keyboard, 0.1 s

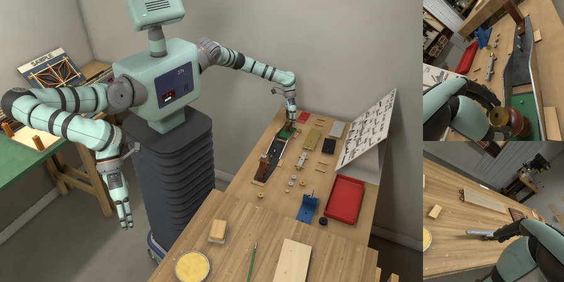R -251 661 533, 1 100 0, 29 0 -96, 81, tips 13 -10 103, 18 89 104, 3 90 105. L 364 994 1371, -1 100 1, -19 -1 98, 31, tips 13 -17 104, 20 -61 105, 5 -61 106. Base. Camera 1081, -3 63 77, 100 5 0

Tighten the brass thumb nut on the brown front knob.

L> f1 w1 q12
